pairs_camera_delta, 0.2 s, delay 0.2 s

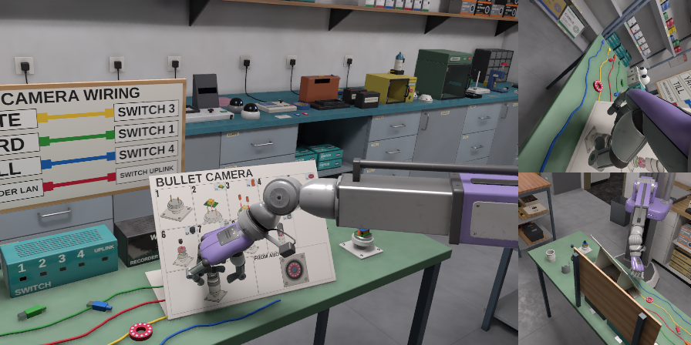R -86 219 938, -16 81 57, -94 5 -34, 24, tips 16 18 106, 16 78 105, 7 36 86, -8 31 78, -18 32 70. Base. Camera 604, 8 -94 -35

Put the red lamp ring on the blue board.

position x=-93 y=+32 z=-42 rotation rx=+2.5 ry=+1.7 rz=+2.4 grip=+1 thumb thumb_x=+0 thumb_y=+0 thumb_z=+0 index index_x=+0 index_y=+0 index_z=+0 middle middle_x=+0 middle_y=+0 middle_z=+0 ring ring_x=+0 ring_y=+0 ring_z=-1 little little_x=+0 little_y=+0 little_z=+0 | base forward=+0 left=+0 turn_left=+0.0
